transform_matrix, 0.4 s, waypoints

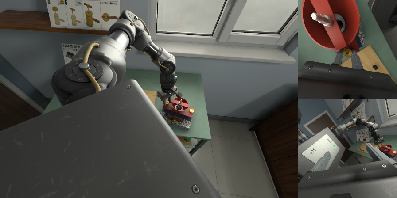R 362 -102 602, -37 93 -7, 88 32 -36, 110. L 432 420 131, 6 -9 -99, -100 -3 -5, 25. Head 60 54. Camera 87 63 828, 30 51 -81, 86 -51 0
right matrix: 0.310 0.876 -0.370 0.362 0.195 0.323 0.926 -0.102 0.931 -0.359 -0.070 0.602; gripper: 0.110
left matrix: 0.024 -0.998 0.056 0.432 -0.995 -0.029 -0.093 0.420 0.094 -0.053 -0.994 0.131; gripper: 0.025
head: 1.039 0.942

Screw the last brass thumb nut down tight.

right matrix: 0.310 0.876 -0.368 0.362 0.193 0.321 0.927 -0.102 0.931 -0.359 -0.070 0.602
left matrix: 0.192 -0.979 0.061 0.433 -0.976 -0.197 -0.090 0.421 0.100 -0.042 -0.994 0.131; gripper: 0.040
